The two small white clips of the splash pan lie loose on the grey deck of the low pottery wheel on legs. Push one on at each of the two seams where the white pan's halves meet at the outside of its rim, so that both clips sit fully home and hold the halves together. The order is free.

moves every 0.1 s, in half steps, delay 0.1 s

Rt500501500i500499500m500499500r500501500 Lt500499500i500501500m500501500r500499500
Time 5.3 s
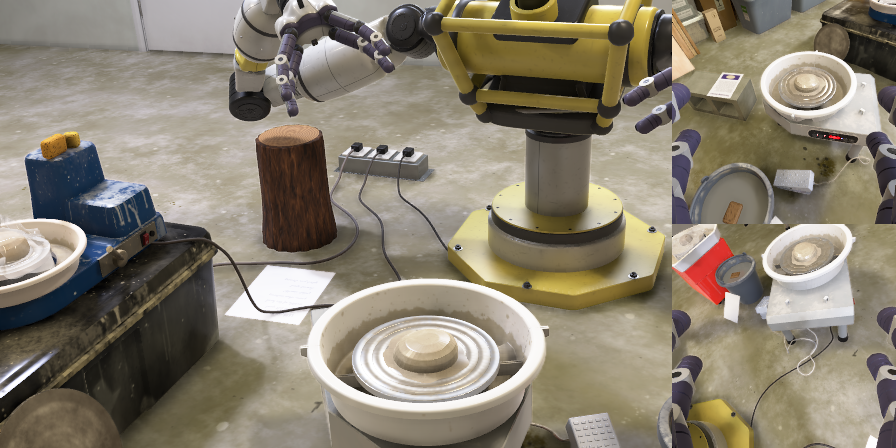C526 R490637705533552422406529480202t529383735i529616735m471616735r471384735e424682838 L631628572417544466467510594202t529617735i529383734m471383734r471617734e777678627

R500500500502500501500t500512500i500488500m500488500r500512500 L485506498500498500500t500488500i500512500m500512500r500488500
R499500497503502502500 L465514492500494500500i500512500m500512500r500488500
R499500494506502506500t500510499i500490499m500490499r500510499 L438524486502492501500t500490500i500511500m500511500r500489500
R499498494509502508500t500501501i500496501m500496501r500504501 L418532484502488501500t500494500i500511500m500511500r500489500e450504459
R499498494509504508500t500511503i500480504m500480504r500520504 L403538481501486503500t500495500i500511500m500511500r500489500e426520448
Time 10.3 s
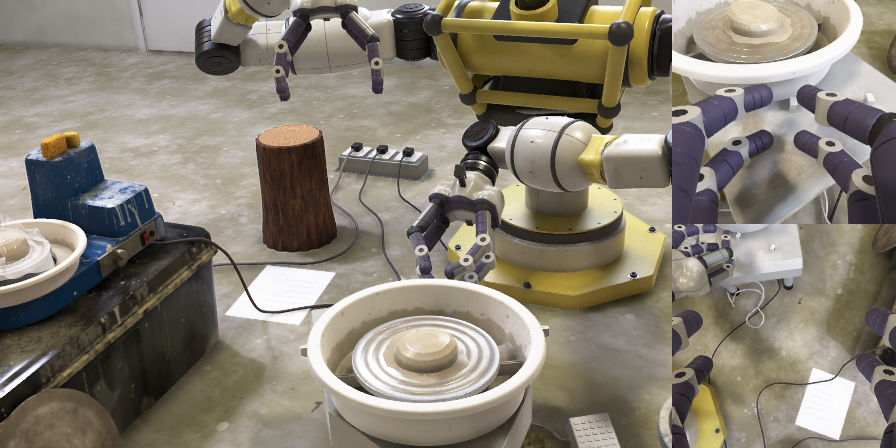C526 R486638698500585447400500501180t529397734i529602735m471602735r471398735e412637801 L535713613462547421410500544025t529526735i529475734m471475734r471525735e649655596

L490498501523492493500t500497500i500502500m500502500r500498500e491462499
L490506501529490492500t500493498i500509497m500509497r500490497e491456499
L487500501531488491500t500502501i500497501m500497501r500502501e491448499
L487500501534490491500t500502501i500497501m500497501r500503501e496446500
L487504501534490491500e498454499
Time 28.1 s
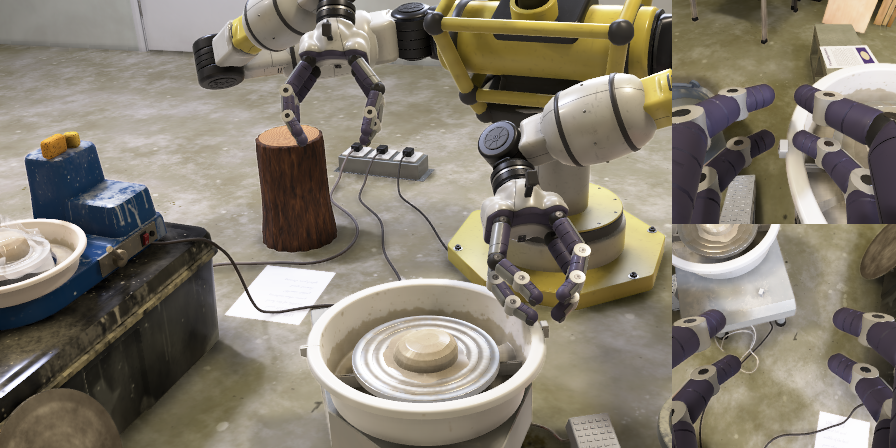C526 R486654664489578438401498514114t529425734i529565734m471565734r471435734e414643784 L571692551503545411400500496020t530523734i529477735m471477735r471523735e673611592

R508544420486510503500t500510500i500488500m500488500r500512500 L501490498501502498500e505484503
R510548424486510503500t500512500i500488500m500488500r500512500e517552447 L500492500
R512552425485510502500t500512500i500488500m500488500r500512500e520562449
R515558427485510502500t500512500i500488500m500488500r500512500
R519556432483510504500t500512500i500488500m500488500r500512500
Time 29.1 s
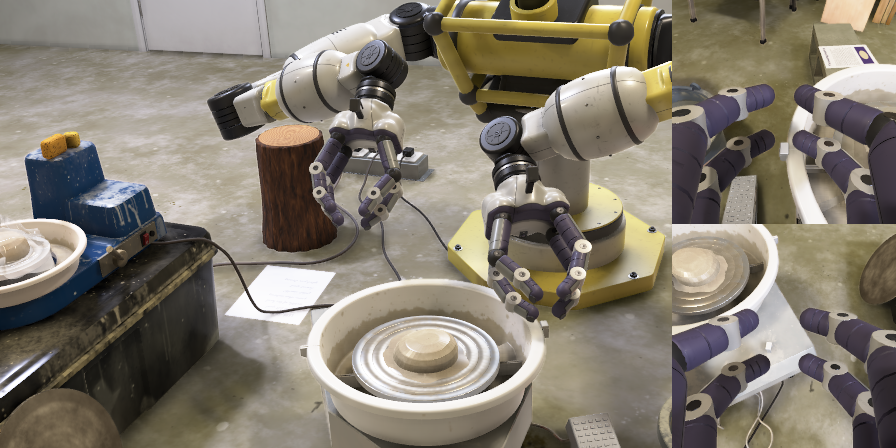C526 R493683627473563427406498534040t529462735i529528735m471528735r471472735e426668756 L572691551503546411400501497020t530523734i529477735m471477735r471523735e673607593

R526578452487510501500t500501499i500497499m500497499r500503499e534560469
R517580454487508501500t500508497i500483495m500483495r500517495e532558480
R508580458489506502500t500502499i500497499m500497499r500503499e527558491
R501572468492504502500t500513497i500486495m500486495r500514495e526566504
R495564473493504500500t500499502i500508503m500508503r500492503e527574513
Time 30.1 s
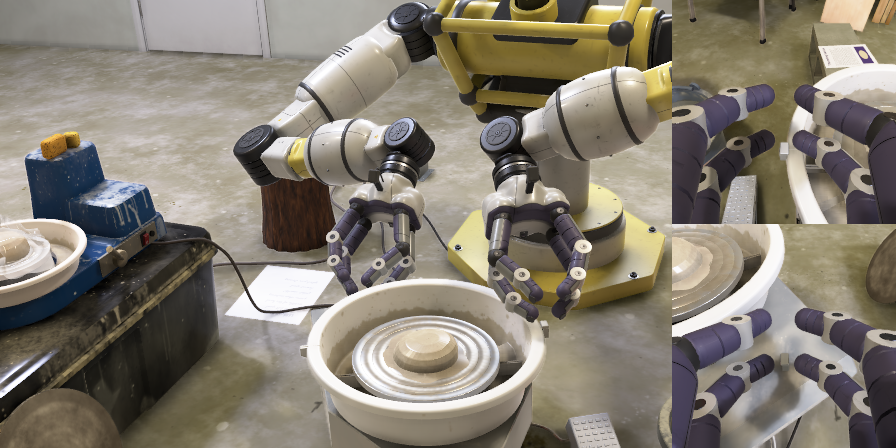C526 R496712611463553423410500543025t529474734i529525735m471525735r471475735e440696750 L572691551502545411400501498020t530523734i529477735m471477735r471523735e673607593

hold
hold
hold
R499502497e505512503
R497508493e511524505
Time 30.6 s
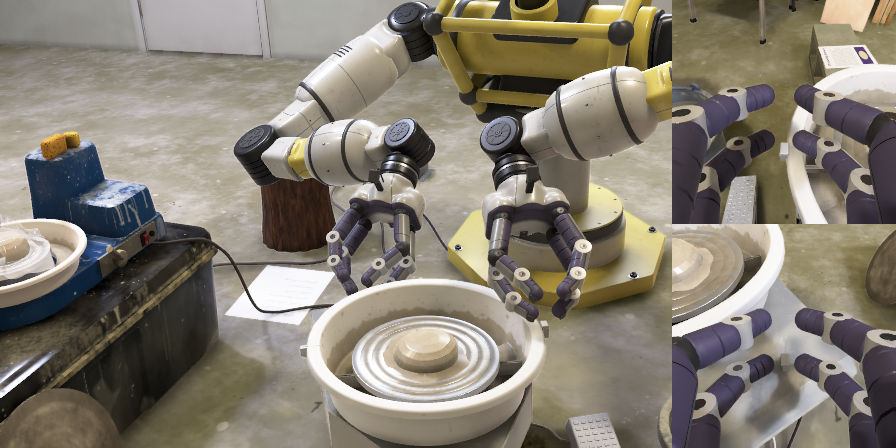C526 R496712611463553423410500543025t529474734i529525735m471525735r471475735e440696750 L572691551502545411400501498020t530523734i529477735m471477735r471523735e673607593

R495514490e513530506
R495516490e514530509
R496516491e514530509
R497510493e514530509
R498510496e516530508
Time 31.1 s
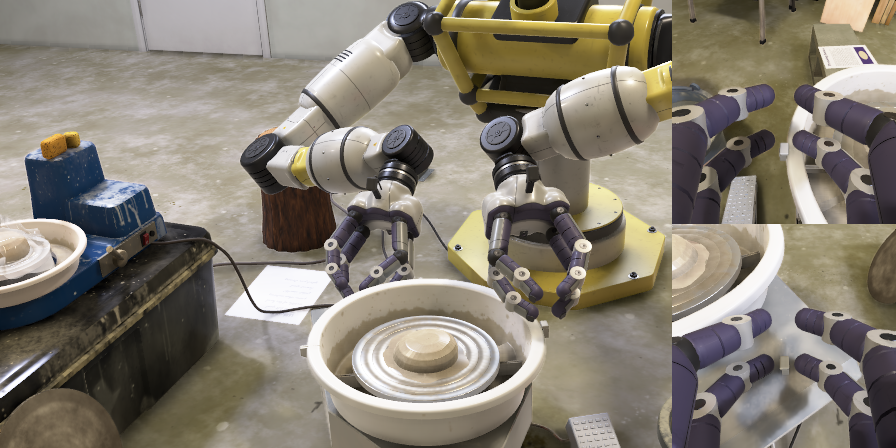C526 R494715609464553424410500543025t529474734i529525735m471525735r471475735e443702752 L572691551502545411400501498020t530523734i529477735m471477735r471523735e673607593

R498506496e515528507
Re508516505
R500502500
hold
hold
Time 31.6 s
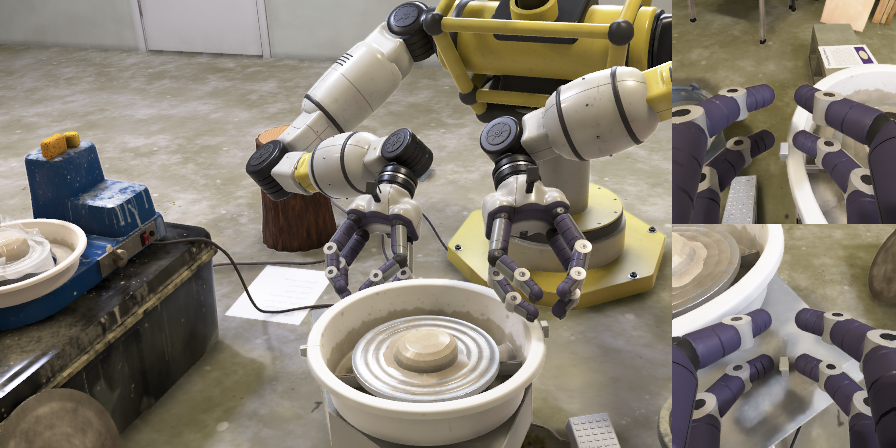C526 R494716608464553423410500543025t529474734i529525735m471525735r471475735e446707753 L572691551502545411400501498020t530523734i529477735m471477735r471523735e673607593

Rt500505500i500495500m500495500r500505500
hold
Rt500505500i500495500m500495500r500506500
Rt500505500i500495500m500495500r500505500
Rt500505500i500495500m500495500r500505500
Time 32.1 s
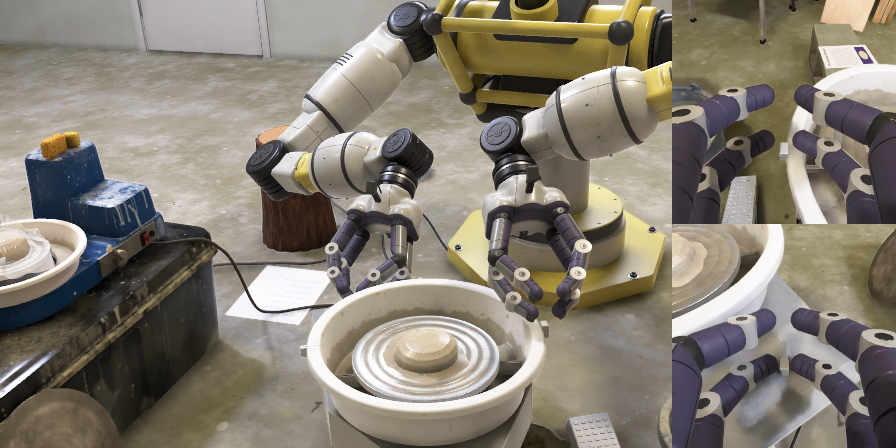C526 R494716608463553423410500543014t529480734i529520735m471520735r471480735e446708753 L572691551503545411400501498020t530523734i529477735m471477735r471523735e673607593

Rt500505500i500495500m500495500r500506500
Rt500505500i500494500m500499500r500501500
Rt500505500i500494500m500500499r500500499
Rt500505500i500494500
Rt500502499i500496498m500493498r500507498
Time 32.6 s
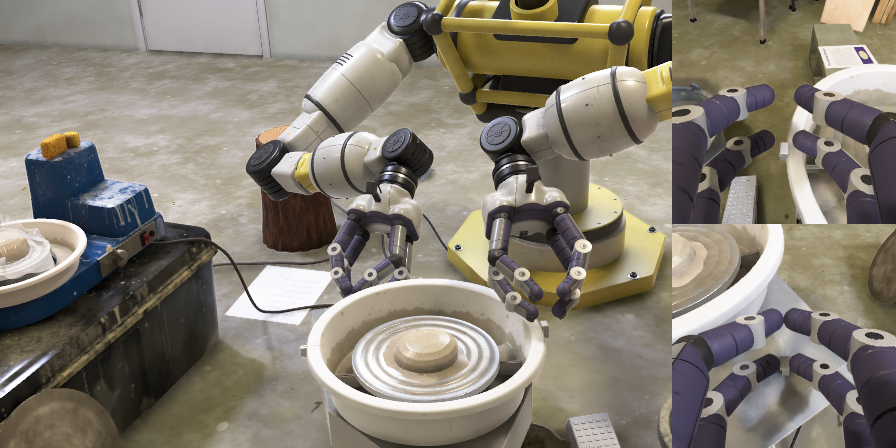C526 R494716608463553423410500543000t529488735i529512735m471518735r471482735e446707753 L572691551503546411400501498020t530523734i529477735m471477735r471523735e673607593

Rt500510495i500484492m500480493r500520493
Rt500505497i500490495m500487496r500514496
Rt500500499i500498499m500495498r500506498
Ri500499499
hold
R502496501t500501500i500499499m500494498
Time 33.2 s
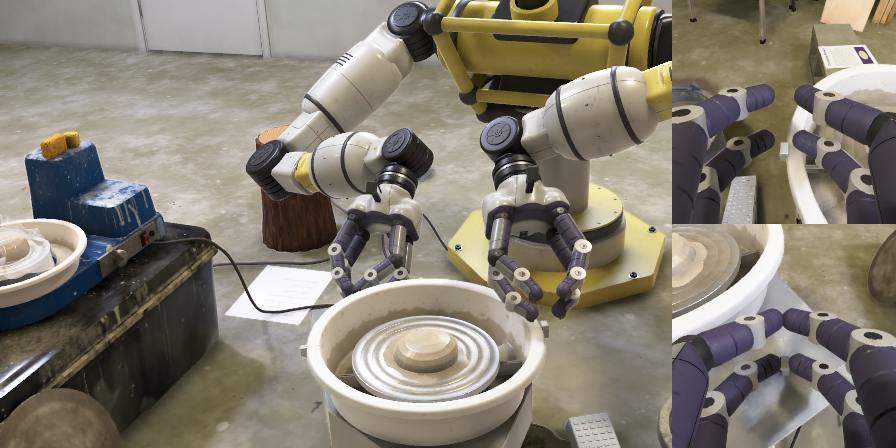C526 R494716608463553423410500543000t529488734i529511734m471517735r471484735e446708753 L572691551503545411400501498020t530523734i529477735m471477735r471523735e673607593

R503476507500498500500e514520500
R504450512e518520495
R506422516504494500500i500498499e503490481
R505402510507492500500i500497499e487454468
R491408480511486498500e481436459
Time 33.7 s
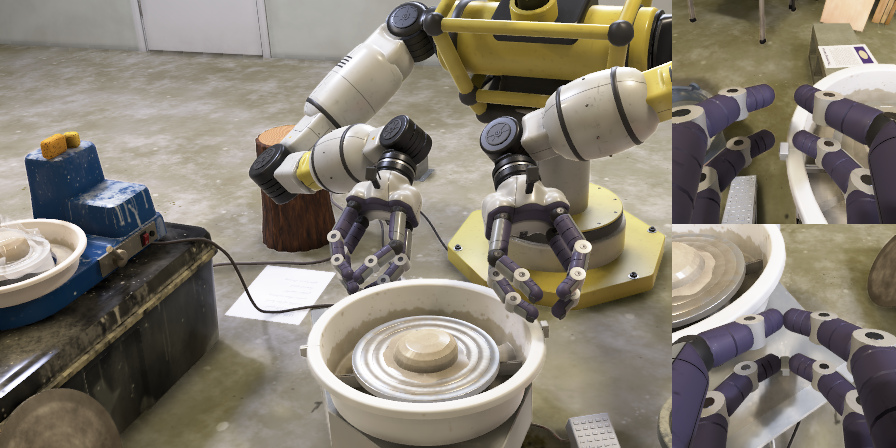C526 R495707611466553423409500541000t529488734i529511734m471518735r471484735e447709752 L572691551502546411400501498020t530523734i529477735m471477735r471523735e673608593

R475426442514482497500e484432454
R463452413517482496500e489440453
R459464401512482496500e497444456
R457474397511482498500i500498499e501450458
R453482395509482496500e506454457
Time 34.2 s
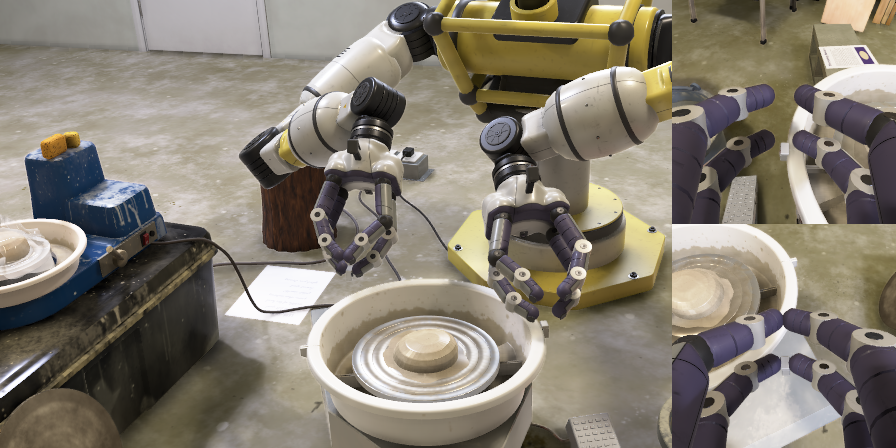C526 R490691596478564426404498527000t529488734i529511734m471518735r471484735e444693740 L572691551503545411400501497020t530523734i529477735m471477735r471523735e673607593

R455486396509482496500e510456454
R455486396507484497500e517454451
R457484397506484499500e523452446
R455488396506484499500e530448441
R456492394507484497500e539446435
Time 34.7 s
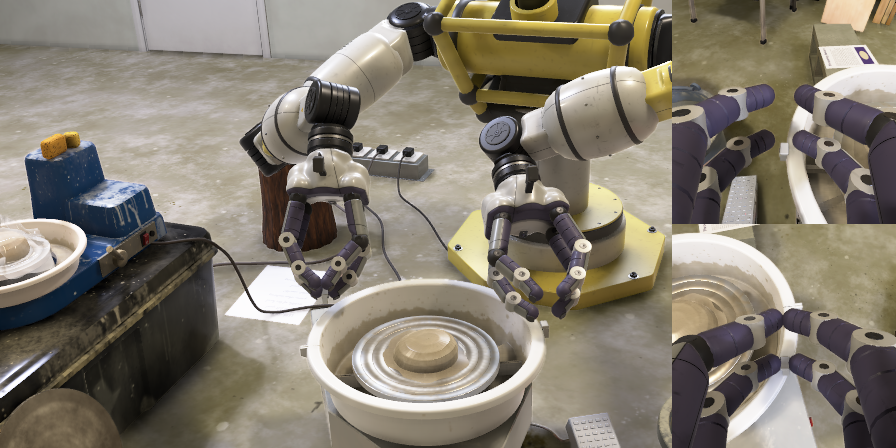C526 R479688569491572432401498512000t529488734i529511734m471518735r471484735e449679725 L572691551503545411400501497020t530523734i529477735m471477735r471523735e673607593

R459494396506486499500e548442431
R470504410504488500500e548452438
R481514426502492501500e545466451
R489522450499498502500
R494520465
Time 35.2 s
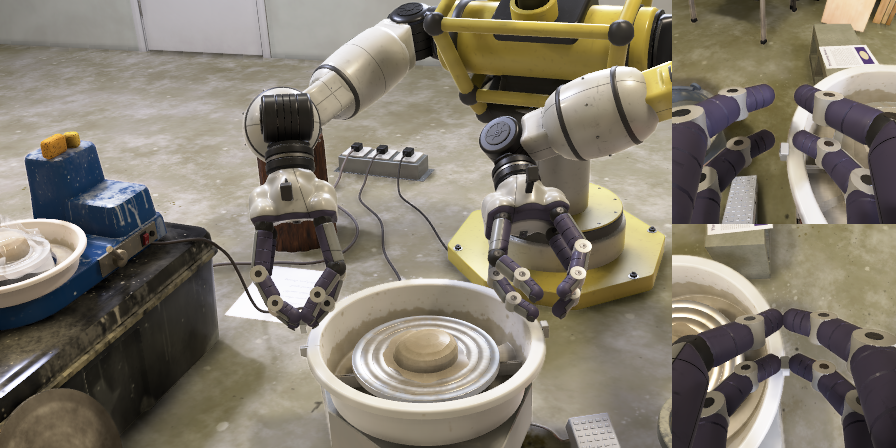C526 R471689544503579439400502497000t529488734i529511734m471518735r471484735e463663706 L572691551503546411400501497020t530523734i529477735m471477735r471523735e673608593

R498510485495502504500
R499506494
hold
hold
hold
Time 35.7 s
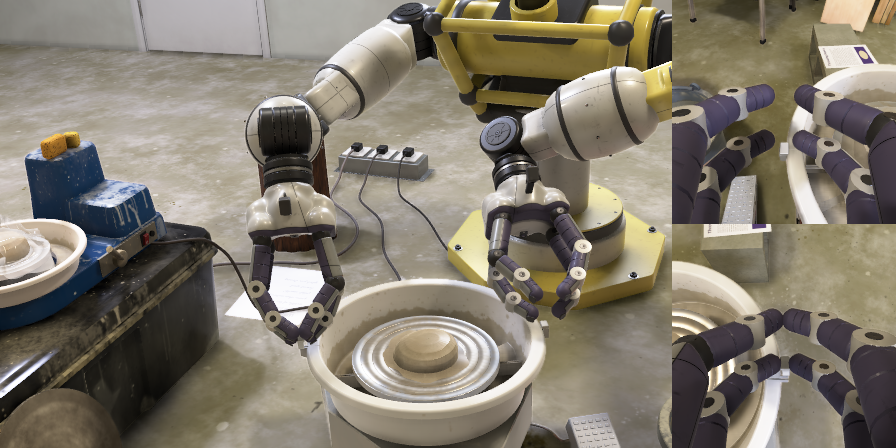C526 R470691541502578437400500497000t529488734i529511734m471518735r471484735e464664705 L572691551503546411400501498020t530523734i529477735m471477735r471523735e673608593

R498504503
R498508506499502502500
R497510508
R500508507500502500500
R500506507
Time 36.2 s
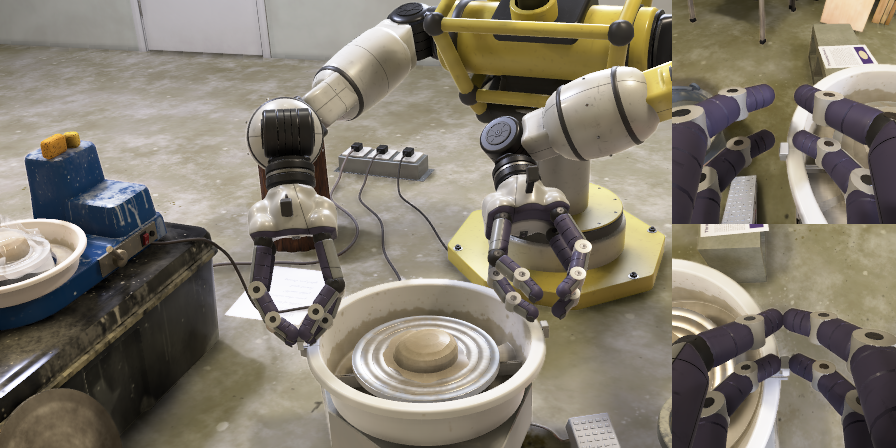C526 R470693542500578437400499498000t529488734i529511734m471518735r471484735e463666706 L572691551502546411400501498020t530523734i529477735m471477735r471523735e673608593

R501508506
R498510506
R500508507500500500500
R499502509496500500500
R499500509488500500500
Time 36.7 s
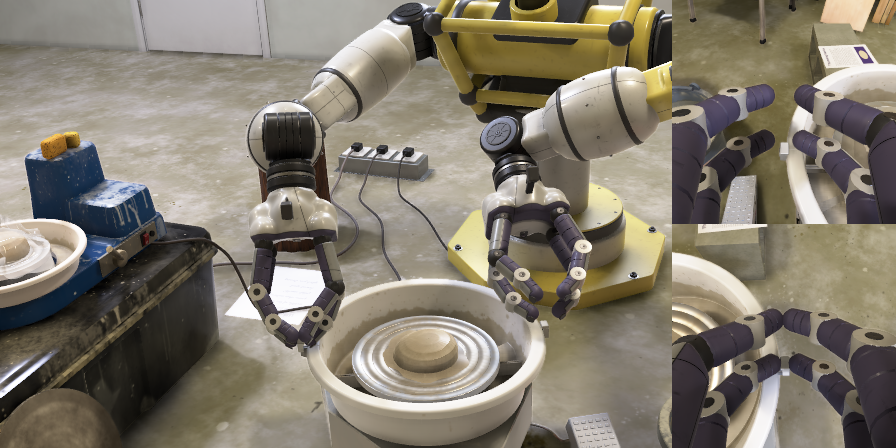C526 R470695544500577437400499499000t529488734i529511734m471518735r471484735e461669709 L572691551502546411400501498020t530523734i529477735m471477735r471523735e673608593

R497502512481500500500
R500504514475498498500
R500504514472498499500
R500506514472498499500e469562561
R503506514473498497500e475558558
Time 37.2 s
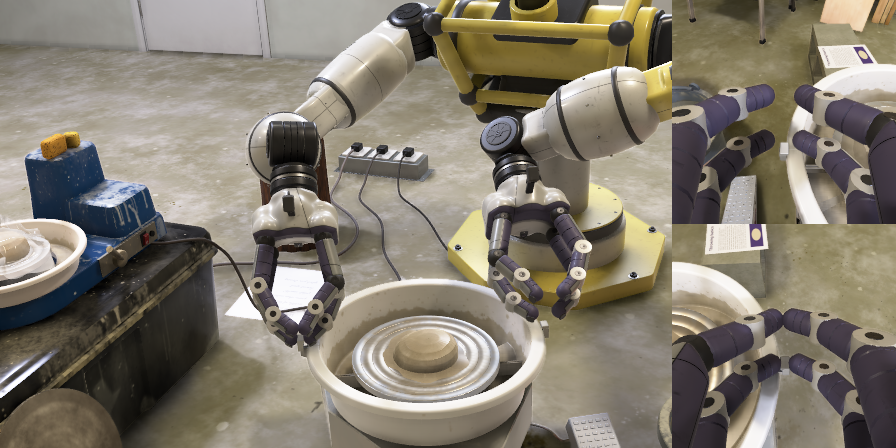C526 R470694546500566425400499499000t529488734i529511734m471518735r471484735e455680719 L572691551502546411400501498020t530523734i529477735m471477735r471523735e674608593

R504508512476500497500e484554551
R503506507485500498500
R502502501493498500500
R500500500
hold
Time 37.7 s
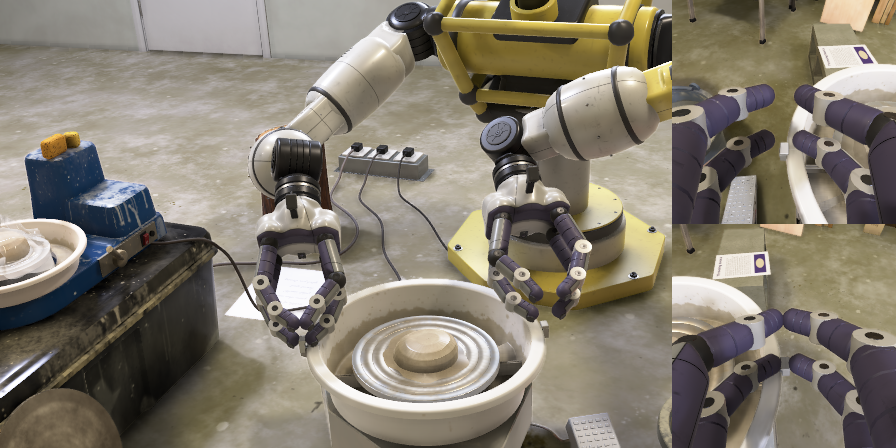C526 R470695548500553415400500499000t529488734i529511734m471518735r471484735e451690729 L572691551502546411400501498020t530523734i529477735m471477735r471523735e673607593

hold
R500502500
R500502500
hold
R500502500
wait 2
Ri500499499m500494498r500505498
Rt500496500i500504500m500499499r500500499
Rt500491500i500510500m500504499r500495499
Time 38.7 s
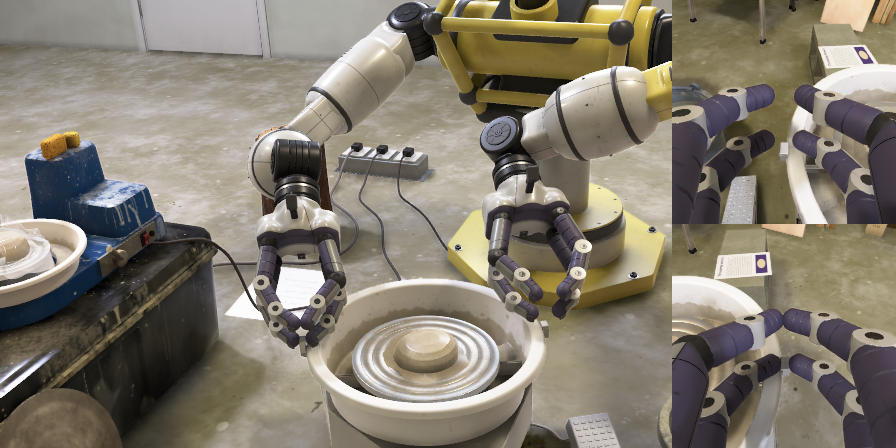C526 R470695548501553415400500499000t529488734i529511734m471518735r471484735e451691729 L572691551503545411400501498020t530523734i529477735m471477735r471523735e673607593

Rt500490501i500511501m500505500r500493500
Rm500505499r500493500
Rt500497500m500503500r500493501
Rr500494501
Ri500501500
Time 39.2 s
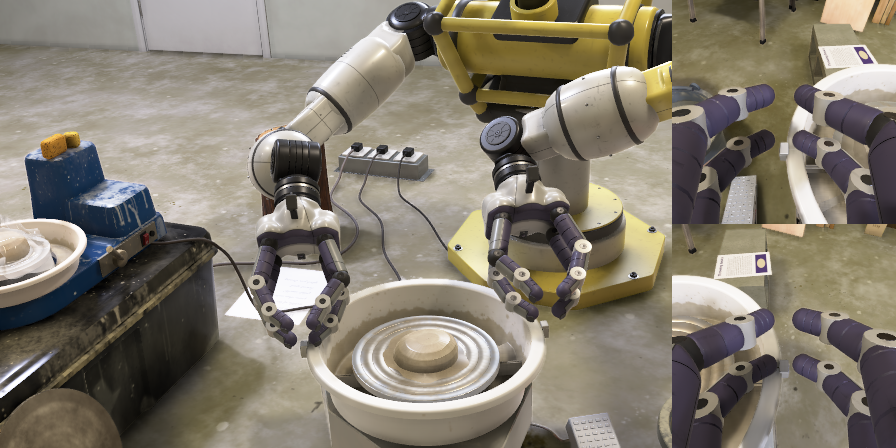C526 R470695548501553415400499499019t529477735i529522734m471523734r471478734e451691729 L572691551502545411400501498020t530523734i529477735m471477735r471523735e673607593

hold
hold
R500498500491500499500
R501494503482500498500
R500498504475498498500r500501500
R500496504477498499500r500502500
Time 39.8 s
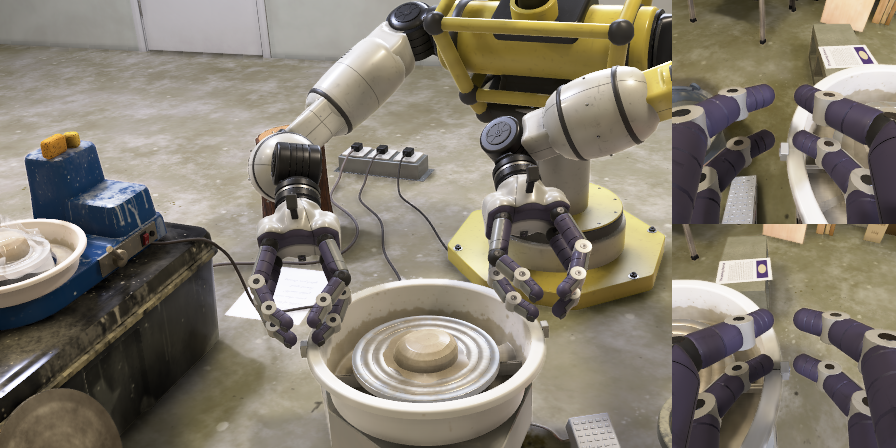C526 R471695548501548412400500499021t529477734i529523734m471523734r471474735e451694731 L572691551502546411400501498020t530523734i529477735m471477735r471523735e673607593

R500498504484498499500
Rr500502500
Rr500501500
Rt500505500i500495500m500495500r500505500
Rr500505500
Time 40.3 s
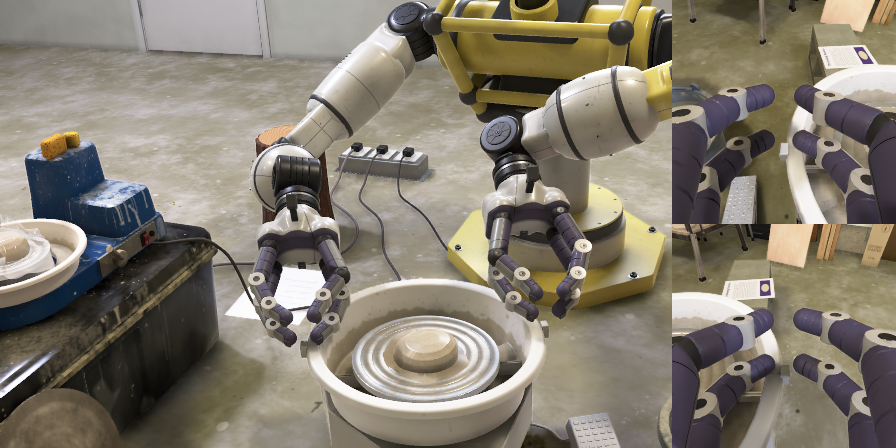C526 R471694549502538408400500498020t529477734i529523734m471523734r471477735e451700737 L572691551502546411400501498020t530523734i529477735m471477735r471523735e673607593

Rt500505500i500495500m500495500r500505500
Rt500505500i500495500m500495500r500506500
Ri500495500m500495500r500505500
Rt500505500i500495500m500495500r500506500
Rt500504500i500495500m500495500r500506500
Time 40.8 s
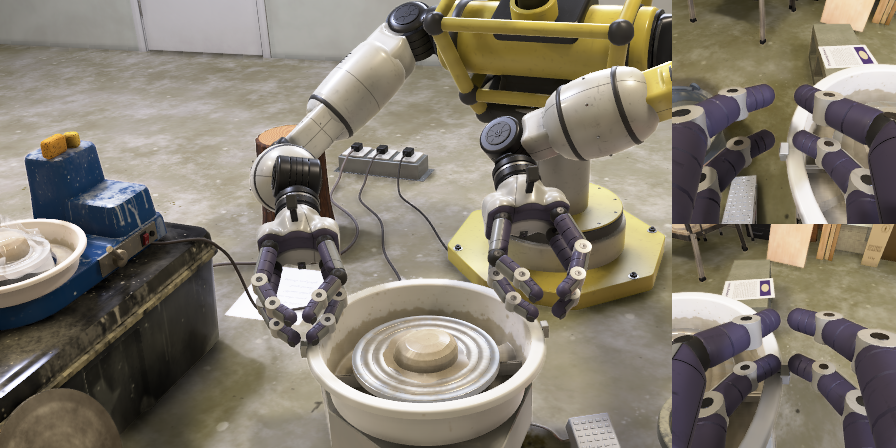C526 R471694549502538408400500498004t529485734i529515735m471515735r471485735e451700737 L572691551503545411400501498020t530523734i529477735m471477735r471523735e673607593

Rt500505500i500495500m500495500r500505500
Rt500503499i500495498m500495498r500505498
R500504500t500512495i500482492m500482492r500518492
R500506500t500508497i500488495m500488495r500512495
R500506500t500503499i500496498m500496498r500505498
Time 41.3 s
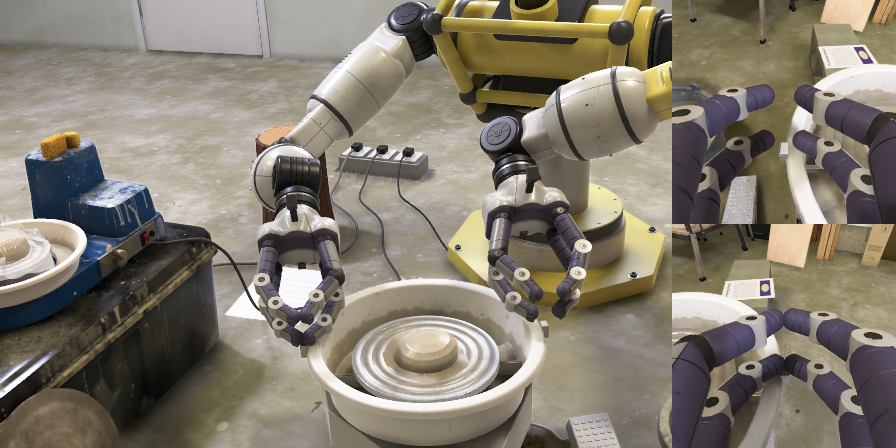C526 R471694549502538408400500498000t529490734i529511734m471511734r471490734e451700737 L572691551502545411400501498020t530523734i529477735m471477735r471523735e673607593

R500506500t500502499i500497499m500497499r500504499
R500508500t500501499r500503499
R498510499
R498512499r500503498
R498512499
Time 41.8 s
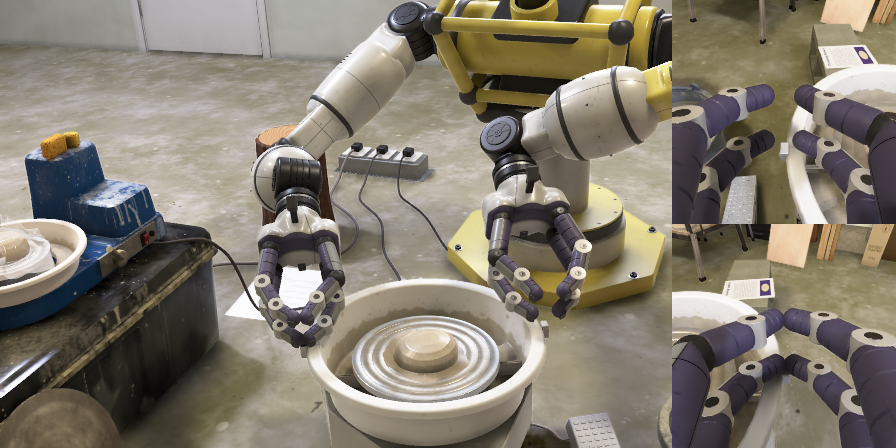C526 R471694549502538407400500497000t529489734i529511734m471511734r471490735e451701737 L572691551502545411400501498020t530523734i529477735m471477735r471523735e673607593

R498514499m500497499
R499516502
Rm500498499r500503499
hold
R498514499
hold
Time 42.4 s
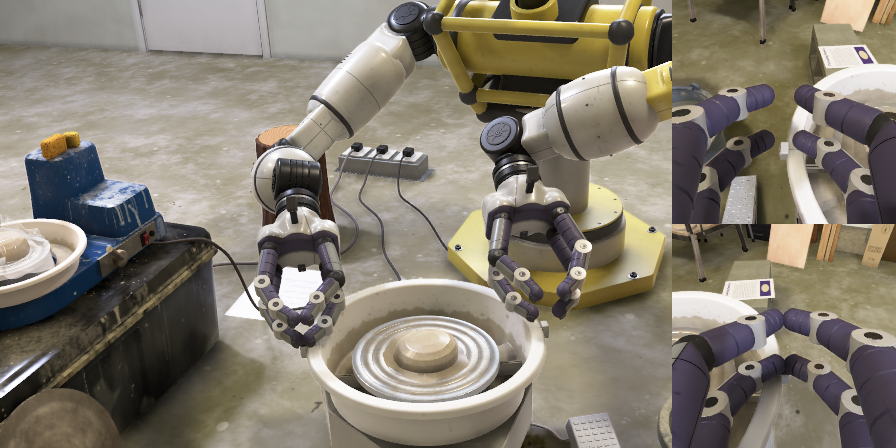C526 R470695549503537407400500497000t529489734i529511734m471511734r471489734e451701737 L572691551503545411400501498020t530523734i529477735m471477735r471523735e673608593

R498516499m500498499
R497520501r500502499
R497522501502502501500
hold
R500518500i500497499
Rm500499499
